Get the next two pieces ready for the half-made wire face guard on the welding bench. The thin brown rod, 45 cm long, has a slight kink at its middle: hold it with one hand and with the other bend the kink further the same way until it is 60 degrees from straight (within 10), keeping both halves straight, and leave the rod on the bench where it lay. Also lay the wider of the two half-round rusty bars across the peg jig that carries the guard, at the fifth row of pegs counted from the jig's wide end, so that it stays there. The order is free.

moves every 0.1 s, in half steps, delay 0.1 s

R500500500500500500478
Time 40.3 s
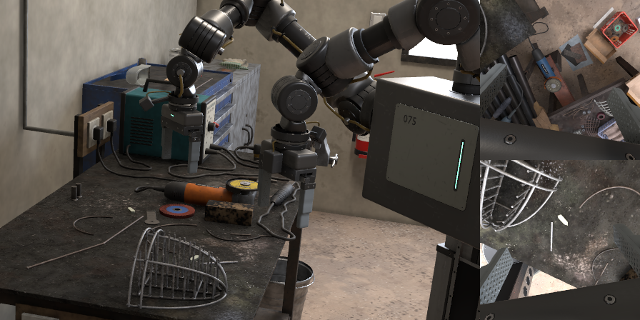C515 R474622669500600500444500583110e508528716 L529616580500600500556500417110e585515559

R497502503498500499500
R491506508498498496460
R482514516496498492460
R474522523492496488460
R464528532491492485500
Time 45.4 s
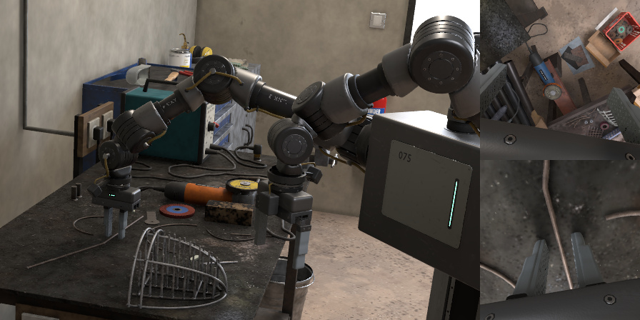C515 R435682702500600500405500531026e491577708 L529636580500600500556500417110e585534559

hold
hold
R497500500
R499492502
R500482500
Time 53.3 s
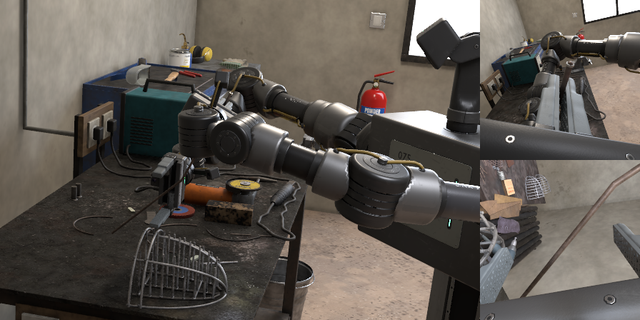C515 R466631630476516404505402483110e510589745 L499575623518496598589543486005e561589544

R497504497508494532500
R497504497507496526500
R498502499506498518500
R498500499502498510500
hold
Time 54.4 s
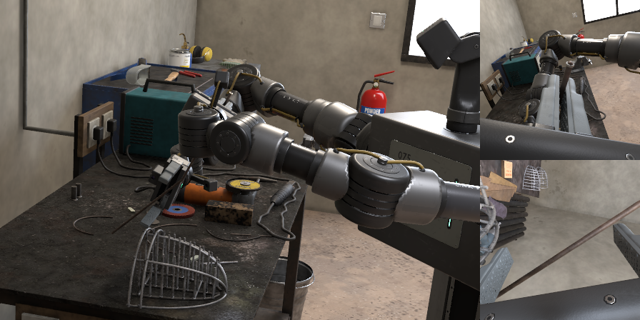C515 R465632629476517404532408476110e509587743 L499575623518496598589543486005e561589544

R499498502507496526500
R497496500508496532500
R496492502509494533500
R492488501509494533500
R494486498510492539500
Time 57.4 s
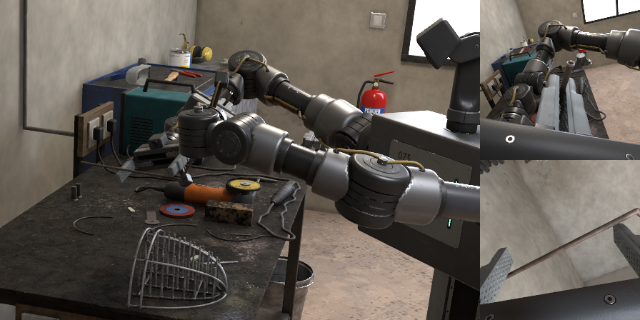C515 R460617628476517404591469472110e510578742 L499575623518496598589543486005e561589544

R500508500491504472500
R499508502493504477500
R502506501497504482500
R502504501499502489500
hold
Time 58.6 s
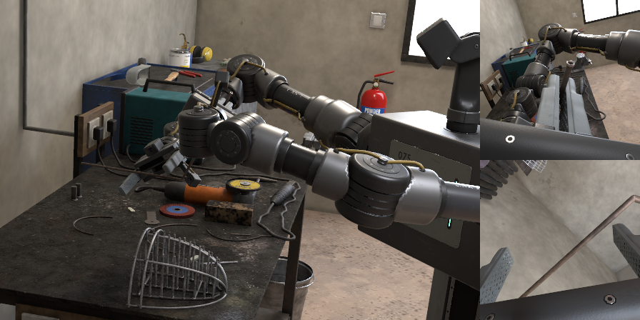C515 R460620629476517404577444471107e510581742 L499575623518496598589543486005e561589544

R513498500493504474496
R516496500490506464500
R520496498488508457485
R522496498488508452500
R524496499487508449483
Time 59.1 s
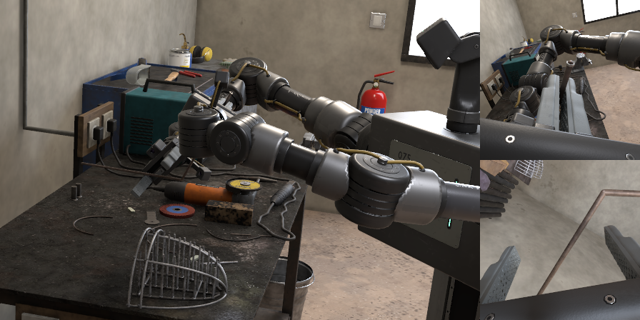C515 R463619629476517404557423472085e511583745 L499575623518496598589543486005e561589544

R526496500487510446500
R526494500487510446483
R525496497487508446500
R525496497487508446484
R524496499487510446500
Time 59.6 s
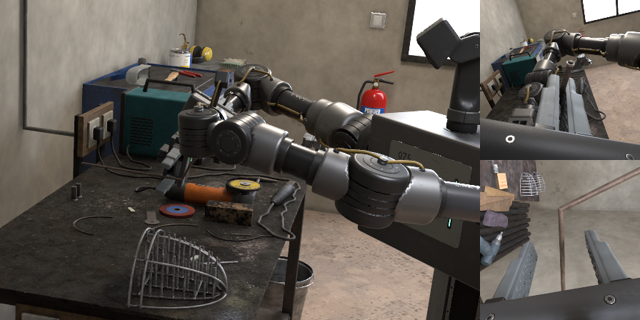C515 R470618628476517404511403480053e514587748 L499575623518496598589543486005e561589544

R524494499486510447495
R522494498486508450500
R522496498488508452500
R518498499490506461500e508514509
R516498500491504470500e505512504
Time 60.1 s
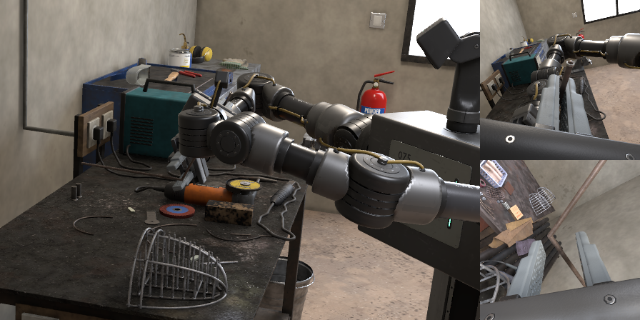C515 R476617628476516404463407494034e517593751 L499575623518496598589543486005e561589544

R511498499495504478500e503510503
R507498498497502485466
R503498500
hold
R500500500500500500500
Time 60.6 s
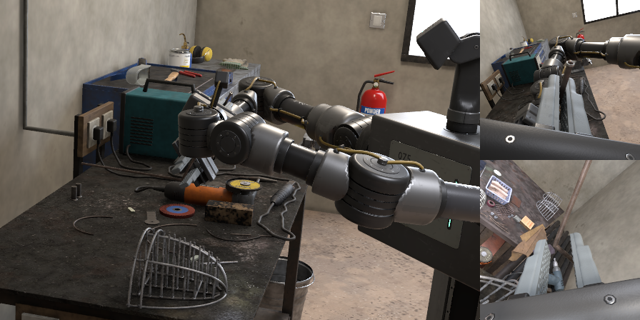C515 R478617628477516404446416499016e518595752 L499575623518496598589543486005e561589544

hold
hold
hold
hold
L502500501500500500526
hold
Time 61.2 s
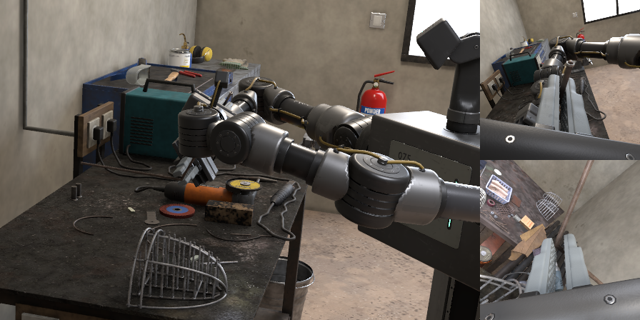C515 R478617628477516404447415498011e518595752 L499575623518496598589543486005e561589544

hold
hold
hold
hold
L501500493
L498500483
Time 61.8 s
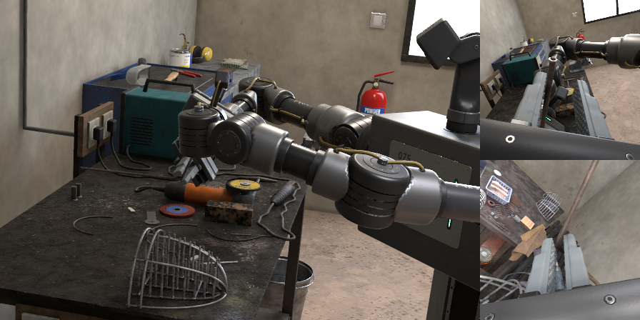C515 R478617628477516404446416499010e518595752 L499575624518496598589543486031e561589544

L494500467
L490502446e503490497
R497502500501502498500 L492502427
R491508505504506495500 L499502412500498500500
R478518511509510489500 L512502405500494500500
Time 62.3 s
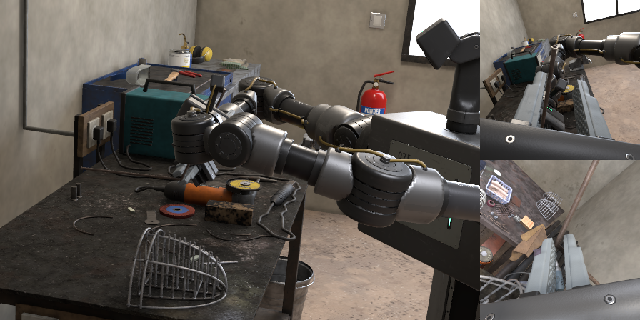C515 R478617628476517404446416499010e518595752 L497575613517496598589543486031e562587542

R466528514514514483500 L532502403500490500500
R454540519519520477500 L548500402500488500500
R442550528523526472500 L556500404500486500500
R434558537526528467500 L558500405500486500500
R434562544529530464500 L560500407500486500500
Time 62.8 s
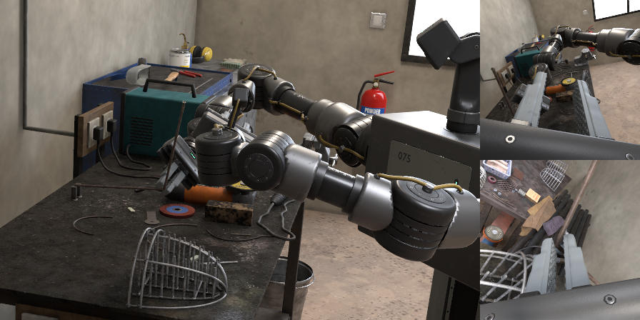C515 R467626633467534412431428498010e516585749 L506576587508495600590543495031e575592516

R439564551530534463500 L558500408500486500500
R446564557530534463500 L560500407500484500500
R457562563532534464500 L558498408500484500500
R462560570532534464500 L557498410499486502500
R468560575532532464500 L546500427500490500500
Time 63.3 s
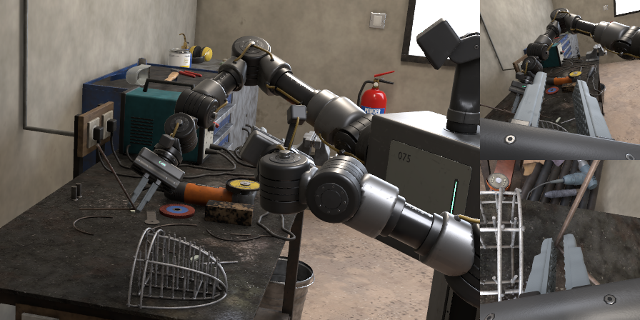C515 R452643647462568438411456506010e510567737 L521576562493495600590543509031e598598493

R471560577532532464500 L533500447500492500500e544512474
R473558576533532465500 L517500473
R474558577533534465500 L506500489
R475556575530532465500
R478554572530530465500
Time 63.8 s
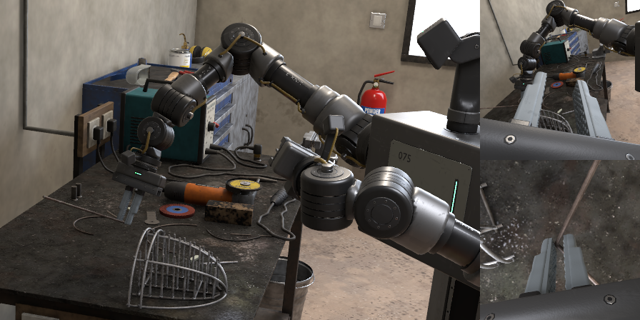C515 R444659667476593472405483525010e503559719 L529576550486496599589543514031e609600487

R480546563527528470500
R484536552522522476500
R490526538517516483500
R494516526512512489500
R496508515508506493500
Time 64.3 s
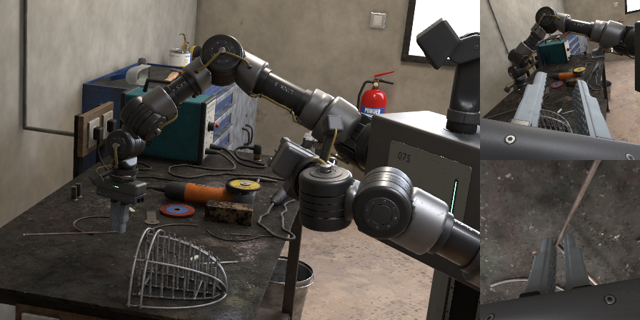C515 R439671682498600496411500545010e493565702 L529576550487496599589543514031e609600487

hold
hold
hold
hold
hold
R499508502
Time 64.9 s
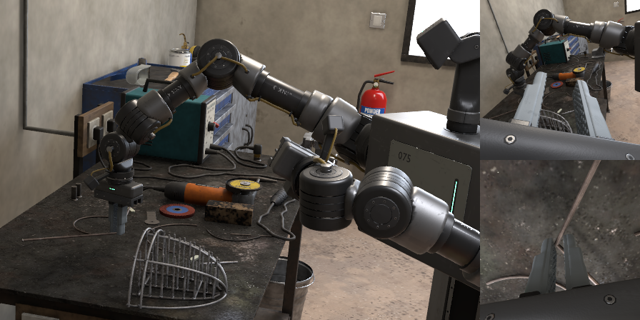C515 R439672684501600500412501547010e492567699 L529576550487496599589543514031e609600487

R497516500500496500500
R496526499500492500500
R494532498500490503500
R496534499500492503500
R498528499500494500500
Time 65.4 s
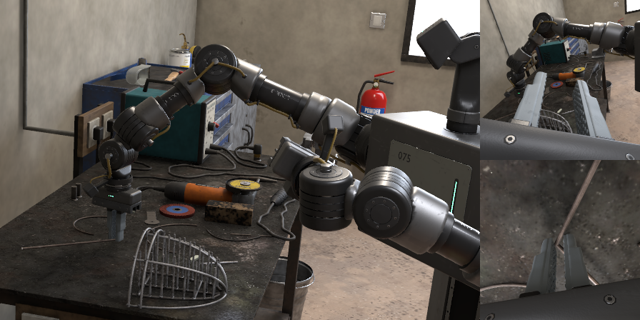C515 R438677684500600500410500543010e490570698 L529576550487496599589543514031e609600487

R500518500
R500510500
hold
hold
hold
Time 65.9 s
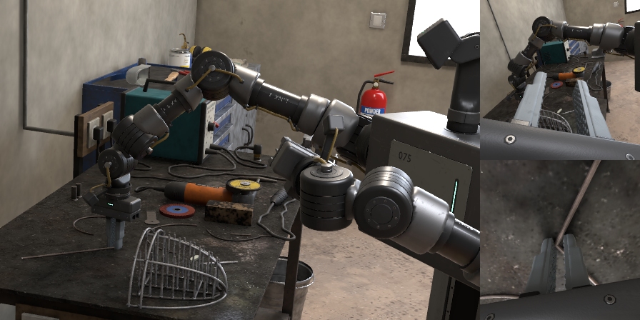C515 R437681684500600500409500541010e489573697 L529576550487496599589543514031e609600487

R500502500500500500518
hold
hold
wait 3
R500496500
R500488500
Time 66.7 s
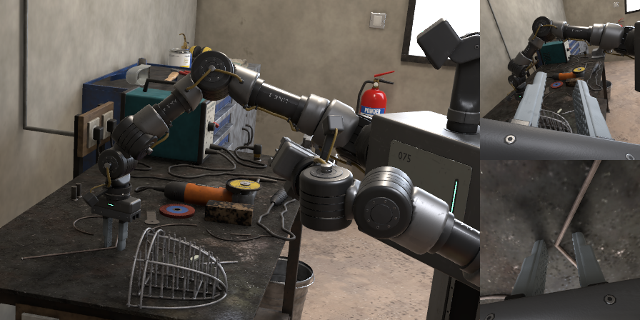C515 R437682684500600500409500541028e489573697 L529576550487496599589543514031e609600487

R503472500
R508454499
R516438500
R526430500e527442514
R532428498e533438516
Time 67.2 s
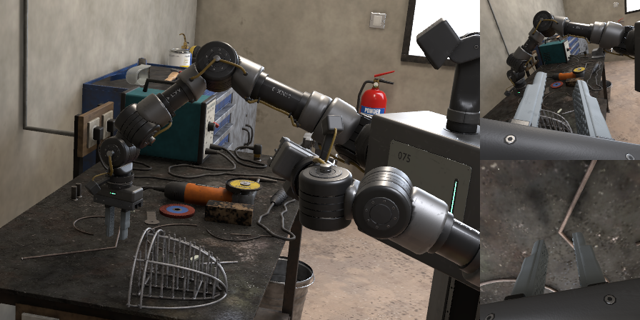C515 R439673684500600500409500541028e492567699 L529576550487496599589543514031e609600487

R537432499e535442518
R531444499
R521460499
R513478500
hold
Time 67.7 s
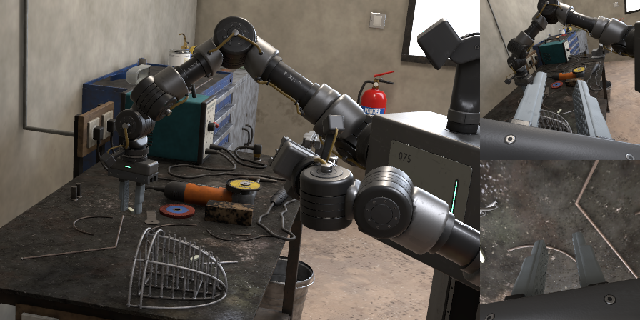C515 R447657684500600500409500541028e500553704 L529576550487496599589543514031e608600487

hold
hold
R502502510497500500500
R505506522496498499500
R510510542494496498500
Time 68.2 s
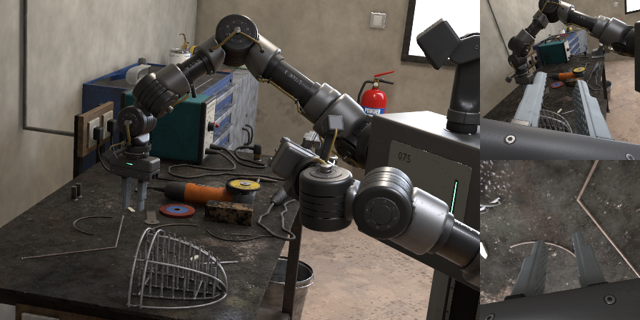C515 R448656685500600499409501541028e501553705 L529576550487496599589543514031e609600487

R516514557493496499500
R521518576494500501500
R524522588497502500497
R524528594502506501500
R522532587506508502500
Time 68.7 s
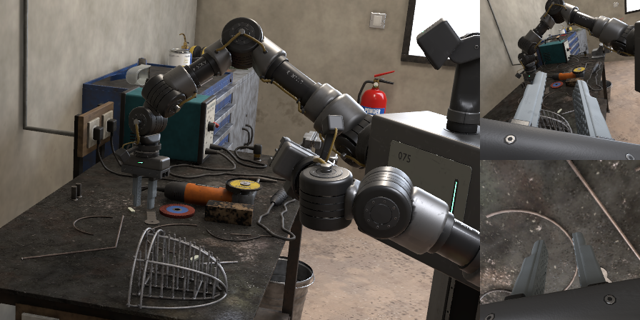C515 R453661704501600494408503540026e505556719 L529576550487496599589543514031e608600487

R519532572506508502500
R516528554506508502500
R509522533504506501500
R503518518
R502510507
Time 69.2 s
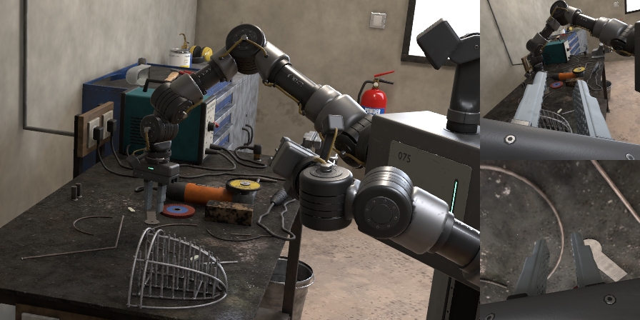C515 R456668719499600498411500546025e509560729 L529576550487496599589543514031e609600487

hold
hold
hold
hold
R498510499
R498522499
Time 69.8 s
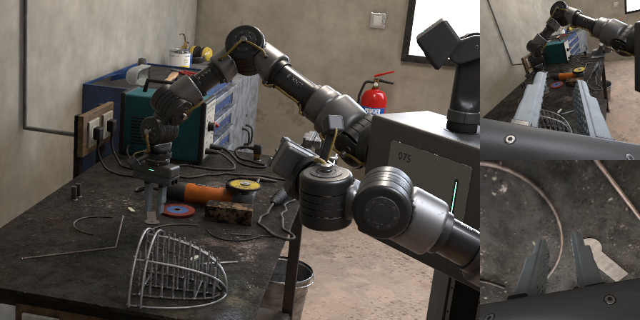C515 R457669719499600499411500546025e508561730 L529576550487496599589543514031e608600487

R500534500e485516493
R500540500e483520492
R500538500e485524496
R500532500502502501500e488522498
R498522499e491516498
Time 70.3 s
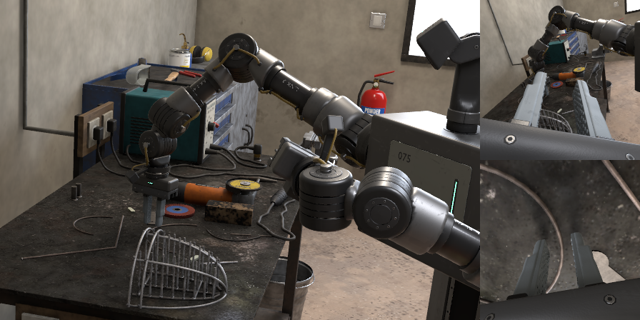C515 R456678719499600499411500546025e505566729 L529576550487496599589543514031e609600487

R501516498500500500500e494514501
R500510500
R500506500
hold
hold
R500502500500500500491
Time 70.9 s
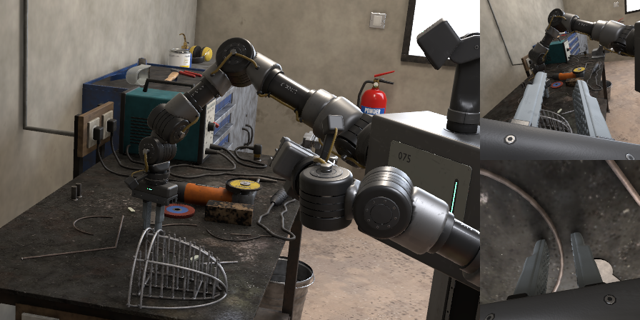C515 R456682719499600499411499546025e504569729 L529576550487496599589543514031e609600487

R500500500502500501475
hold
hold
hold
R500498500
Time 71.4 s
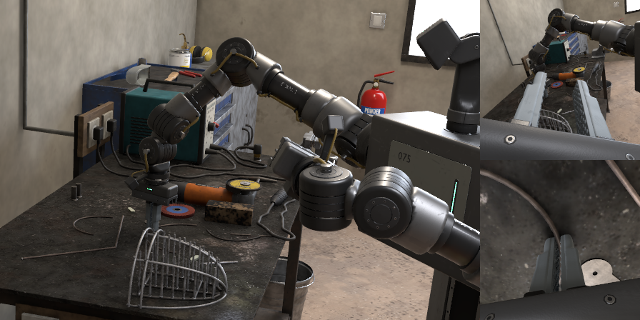C515 R456682719498600500411498546004e504569729 L529576550487496599589543514031e609600487

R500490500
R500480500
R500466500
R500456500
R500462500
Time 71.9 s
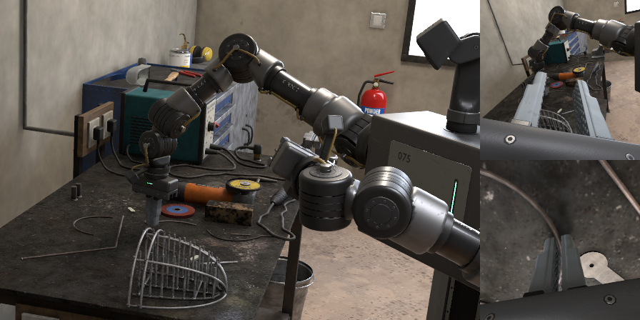C515 R456676719498600500411498546006e505566729 L529576550487496599589543514031e608600487

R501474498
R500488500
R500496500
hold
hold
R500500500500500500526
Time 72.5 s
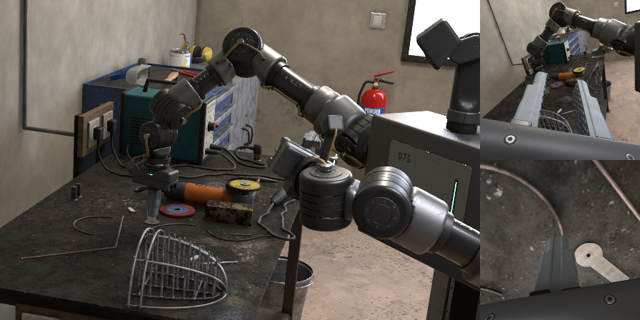C515 R456672719498600500411498546000e507562729 L529576550487496599589543514031e608600487

hold
hold
hold
hold
hold
hold
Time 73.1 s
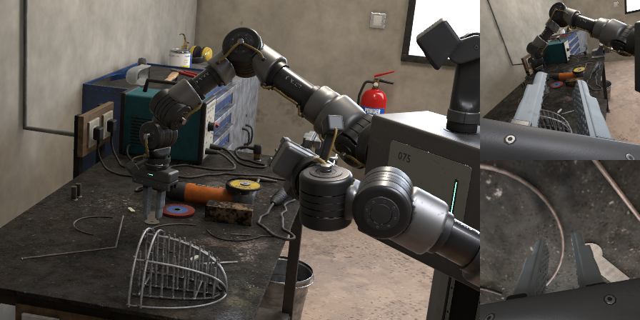C515 R456672719498600500411498546026e507562729 L529576550487496599589543514031e608600487

R500504500
R502510501
R500520503498500499500
R500528503
R499532502
R499530502
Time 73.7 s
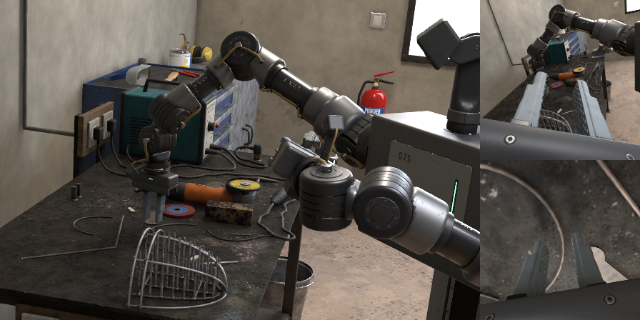C515 R456676719499600499411499546026e506565729 L529576550487496599589543514031e609600487

R500522500498498499500
R500514500
R502510501500500500500
R502506501
hold
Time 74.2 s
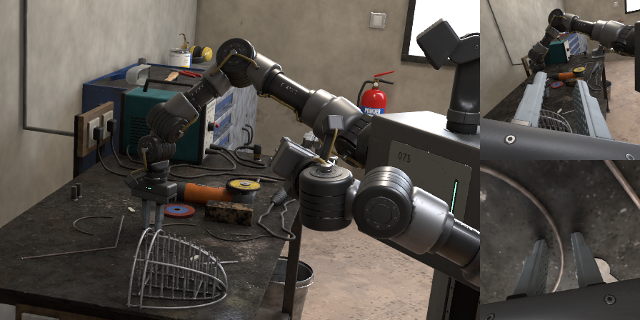C515 R456681720500600499411500545026e504569729 L529576550487496599589543514031e609600487

R500502500
hold
hold
R500500500500500500490
R500500500500500500474
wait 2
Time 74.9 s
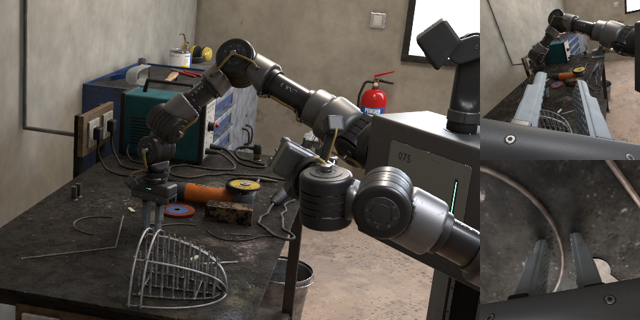C515 R456682720500600499411500546017e504569729 L529576550487496599589543514031e609600487

hold
R500498500
R500490500
R502480501
R503466500
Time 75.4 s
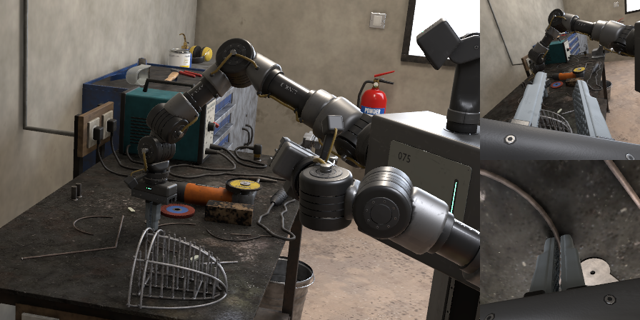C515 R456681720499600499411500546004e504569729 L529576550487496599589543514031e609600487

R501456498
R498460499
R500472500
R500486500
hold
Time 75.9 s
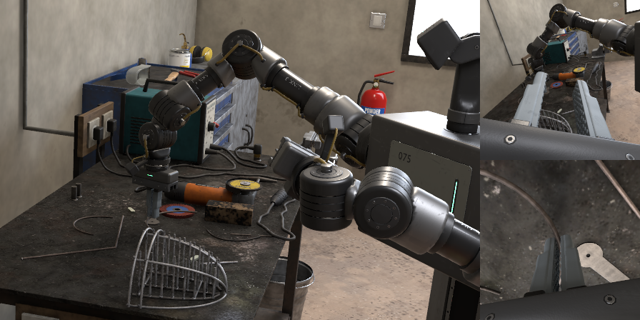C515 R456672720499600499411500546004e507563730 L529576550487496599589543514031e608600487

hold
hold
R500496500 L500496500
R500486500e498484496 L500488500e500488500
R500472500e498470496 L500474500e500474500
R501460498e500460500 L503460500e500462500
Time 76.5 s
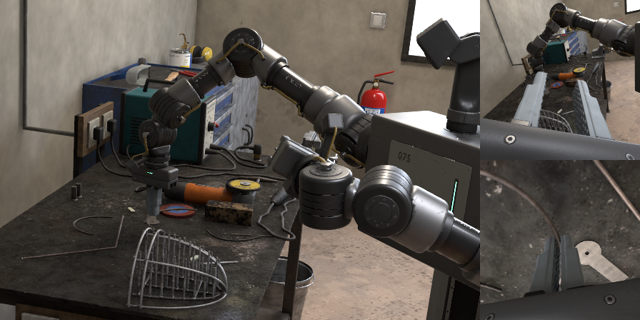C515 R456670720500600499411500546004e507562729 L529575550487496599589543514031e608599487

R503450500e502454501 L503450500e500454500
R500444500e503448500 L502444501e500448500
R500448500e503450500 L500448500e500450500
R500454500e500456500 L500454500e500456500
R500458500e500458500 L500458500e500458500
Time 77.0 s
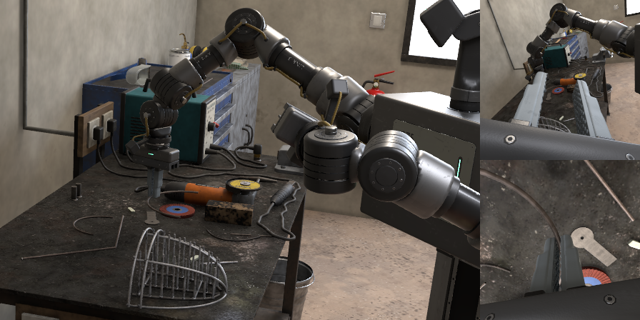C515 R456657720499600499411500546004e508549729 L529562550487496599589543514031e608586487

R500460500e500458500 L500460500e500460500
R501460498e500458500 L501460498e500460500
R501458498e500458500 L501458498e500460500
R500456500e500458500 L500458500e500458500
R500458500e500458500 L500458500e500458500
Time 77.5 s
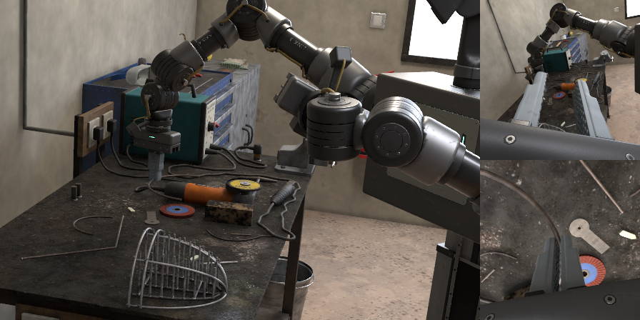C515 R456646720499600499411500546004e508538729 L529551550487496599589543514031e608575487

R500460500e500460500 L502460501e500460500
R500464500e499464502 L502464501e501462498
R502474501e496470502 L501476498e503468500
L501490498
R500498500
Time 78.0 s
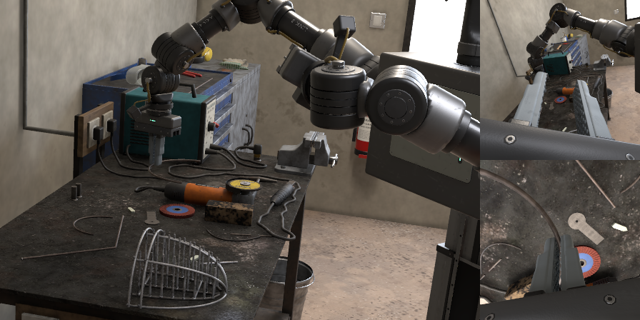C515 R456637720499600499411500546004e507528729 L529541550487496599589543514031e608565487

hold
hold
hold
R500496487498496506500
R498494473494492513500
